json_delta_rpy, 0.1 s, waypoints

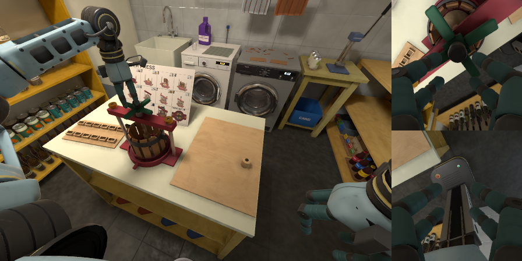R 273 -161 1116, -1 0 -100, -43 -90 1, 34, tips 19 -25 131, 19 25 131, -19 25 131, -19 -26 131. L 469 417 1136, 0 0 -100, -64 -77 0, 36, tips 19 26 131, 19 -26 131, -19 -25 131, -19 25 131. Base. Head 21 44. Camera 129 31 1431, 66 26 -70, 36 -93 0

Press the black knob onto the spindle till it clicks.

{"right": {"position": {"x": -0.1, "y": 0.2, "z": 0.0}, "rotation": {"roll": 0.2, "pitch": -0.4, "yaw": -0.1}, "thumb": {"thumb_x": 0.0, "thumb_y": -0.1, "thumb_z": 0.0}, "index": {"index_x": 0.0, "index_y": 0.2, "index_z": -0.7}, "middle": {"middle_x": 0.0, "middle_y": 0.5, "middle_z": -0.2}, "ring": {"ring_x": 0.0, "ring_y": -0.1, "ring_z": -0.1}}, "left": {"position": {"x": -0.5, "y": -0.2, "z": -0.6}, "rotation": {"roll": 0.3, "pitch": 0.1, "yaw": 0.0}, "grip": 0.25, "thumb": {"thumb_x": -1.0, "thumb_y": -4.0, "thumb_z": 0.0}, "index": {"index_x": 0.0, "index_y": 4.0, "index_z": 0.0}, "middle": {"middle_x": 0.0, "middle_y": 5.0, "middle_z": 0.0}, "ring": {"ring_x": 0.0, "ring_y": -5.0, "ring_z": 0.0}}, "base": {"forward": 0.1, "left": -0.3, "turn_left": 0.0}, "head": {"pan": 0.2, "tilt": 0.1}}
